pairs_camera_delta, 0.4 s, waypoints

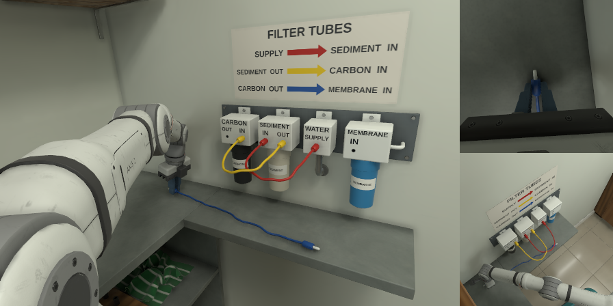R -200 131 1024, -11 86 50, 59 -34 73, 15. Camera 483, -6 -93 -35

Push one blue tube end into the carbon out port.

position x=+3 y=-12 z=-10 rotation rx=+0.1 ry=+1.4 rz=+0.5 grip=-15
